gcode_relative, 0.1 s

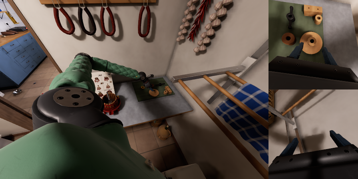R 335 -596 1638, 59 -32 -74, 67 71 23, 110. L 748 432 908, 44 -39 -81, -66 -75 0, 66. Base. Head 46 46. Camera 111 59 1619, 48 50 -72, 72 -70 0

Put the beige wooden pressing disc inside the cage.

T2 G91 G1 X6.3 Y-3.3 Z-4.3 A-0.3 B-0.2 C-2.3 S65.6
